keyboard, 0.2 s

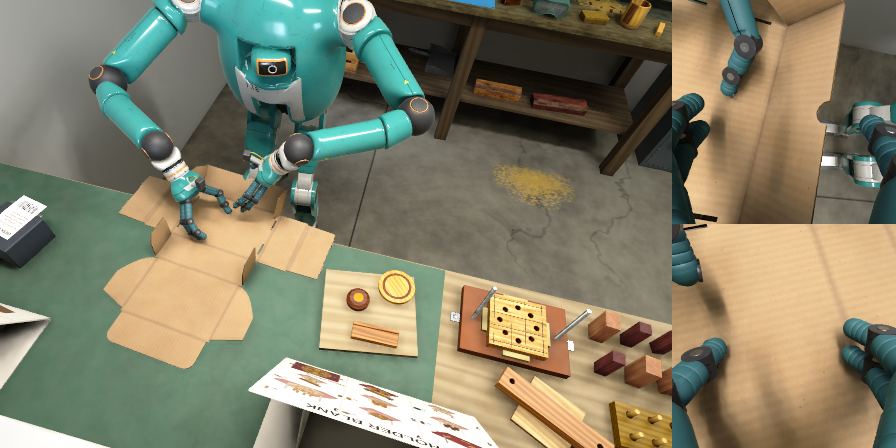R -260 940 698, 51 78 -36, -51 -6 -86, 90, tips 0 -54 146, 12 53 146, -12 54 146. L -176 892 789, -60 78 19, 15 -12 98, 120, tips 0 69 146, 12 -68 146, -12 -68 147. Base. Camera 962, 6 80 60, 100 -7 0

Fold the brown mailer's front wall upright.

R> a2 f8 q2 x1 L> f4 s1
